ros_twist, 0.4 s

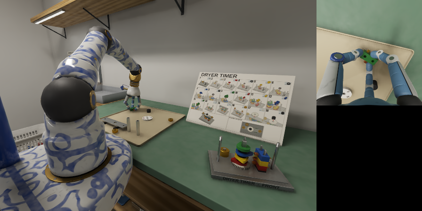R 568 309 30, -1 17 -99, 95 -30 -6, 27, tips 0 -26 146, 11 6 147, -22 13 147. Base. Camera -96 -367 320, 79 55 -29, 57 -82 0

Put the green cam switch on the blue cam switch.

twist: {linear: {x: -0.029, y: -0.109, z: 0.073}, angular: {x: -0.03, y: 0.05, z: -0.37}}
gripper: {position: 0.012}
thumb: {thumb_x: 0.000, thumb_y: -0.004, thumb_z: 0.001}
index: {index_x: 0.003, index_y: 0.002, index_z: 0.000}
middle: {middle_x: -0.002, middle_y: 0.000, middle_z: 0.000}
cmd_vel: {linear: {x: 0.000, y: 0.000}, angular: {z: 0.000}}
